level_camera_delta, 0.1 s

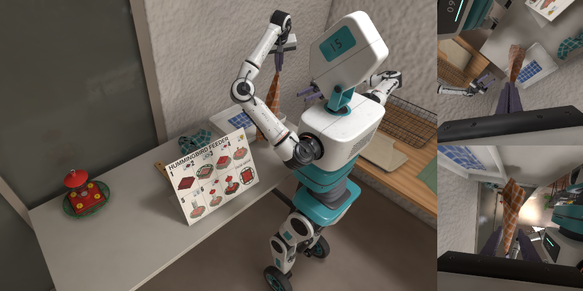R 461 870 1299, -84 0 -54, 54 0 -84, 45. L 270 620 1157, 17 93 34, -98 18 0, 2. Base. Camera 1120, 0 69 72, 100 0 0

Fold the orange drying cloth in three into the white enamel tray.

L501500499498495493498
